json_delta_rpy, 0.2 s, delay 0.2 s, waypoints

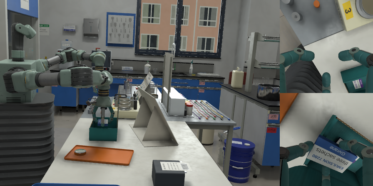R 477 -174 952, 0 -1 -100, 15 99 0, 58, tips 0 -37 145, 33 18 145, -32 18 146. L 500 270 1038, 0 0 -100, 100 -8 0, 52, tips 0 34 135, 29 -17 135, -29 -17 135. Base. Camera 278 -1675 1389, 25 95 -17, 97 -25 5

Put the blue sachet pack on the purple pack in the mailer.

{"right": {"position": {"x": 18.9, "y": 73.9, "z": -31.6}, "rotation": {"roll": 0.4, "pitch": -0.3, "yaw": 1.1}, "grip": 0.31, "thumb": {"thumb_x": 0.0, "thumb_y": 8.5, "thumb_z": -2.0}, "index": {"index_x": -14.9, "index_y": -6.3, "index_z": -4.0}, "middle": {"middle_x": 15.8, "middle_y": -6.4, "middle_z": -4.1}}, "left": {"position": {"x": 0.1, "y": 1.5, "z": -0.5}, "rotation": {"roll": -0.1, "pitch": 0.0, "yaw": 0.0}, "thumb": {"thumb_x": 0.0, "thumb_y": 0.1, "thumb_z": 0.0}, "index": {"index_x": 0.0, "index_y": 0.1, "index_z": -0.1}, "middle": {"middle_x": 0.3, "middle_y": 0.6, "middle_z": -0.2}}, "base": {"forward": 0.1, "left": 0.3, "turn_left": 0.0}}
